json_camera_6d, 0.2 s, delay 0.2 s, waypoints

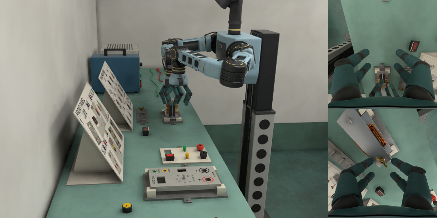R 36 -39 1803, -1 95 31, 86 17 -49, 37, tips 18 -27 131, 19 27 132, -19 27 131, -19 -27 131. L 64 -34 1626, -1 95 31, -100 2 -9, 55, tips 19 36 131, 19 -35 131, -19 -35 131, -19 36 131. Base. Camera 635, 1 -95 -31
{"right": {"position": [0.036, -0.039, 1.803], "rotation": [0.517, -0.261, 0.815, 0.856, 0.169, -0.489], "gripper": 0.037, "thumb": [0.018, -0.027, 0.131], "index": [0.019, 0.027, 0.132], "middle": [-0.019, 0.027, 0.131], "ring": [-0.019, -0.027, 0.131]}, "left": {"position": [0.064, -0.034, 1.626], "rotation": [0.090, 0.310, -0.946, -0.996, 0.016, -0.089], "gripper": 0.055, "thumb": [0.019, 0.036, 0.131], "index": [0.019, -0.035, 0.131], "middle": [-0.019, -0.035, 0.131], "ring": [-0.019, 0.036, 0.131]}, "base": [0.000, 0.000, 0.000]}

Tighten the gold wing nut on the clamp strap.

{"right": {"position": [0.035, -0.039, 1.803], "rotation": [0.520, -0.256, 0.815, 0.854, 0.172, -0.491], "gripper": 0.011, "thumb": [0.018, -0.015, 0.131], "index": [0.019, 0.014, 0.131], "middle": [-0.019, 0.015, 0.130], "ring": [-0.019, -0.014, 0.130]}, "left": {"position": [0.064, -0.033, 1.626], "rotation": [0.091, 0.311, -0.946, -0.996, 0.011, -0.092], "gripper": 0.056, "thumb": [0.019, 0.036, 0.131], "index": [0.019, -0.036, 0.131], "middle": [-0.019, -0.036, 0.131], "ring": [-0.019, 0.036, 0.131]}, "base": [0.000, 0.000, 0.000]}
